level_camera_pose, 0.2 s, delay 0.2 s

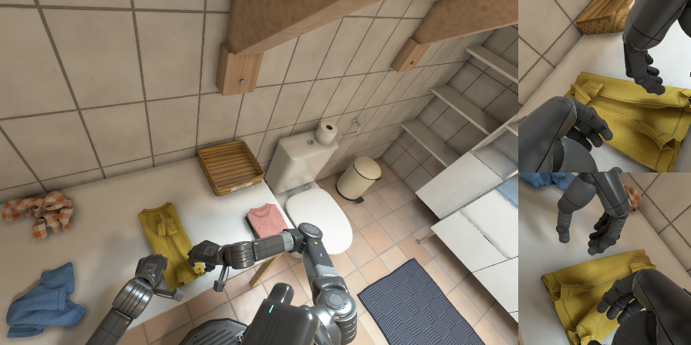R 9 927 299, -5 100 -3, -92 -4 38, 33, tips 14 23 124, 21 71 125, 4 71 125, -12 71 122, -28 74 110. L -116 922 259, 5 100 5, -1 5 -100, 33, tips 15 -23 124, 22 -71 125, 4 -71 126, -13 -71 122, -28 -74 109. Base. Camera 994, 18 76 62, 97 -23 0
R502732325495600497408496538033t500500500i500500500m500500500r500500500l500500500 L471730315505600505499505400033t500500500i500500500m500500500r500500500l500500500 B500500500

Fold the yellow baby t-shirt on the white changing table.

R502734326494600497410496544033r500499500 L478734312505600505506505400033i500501500m500501500
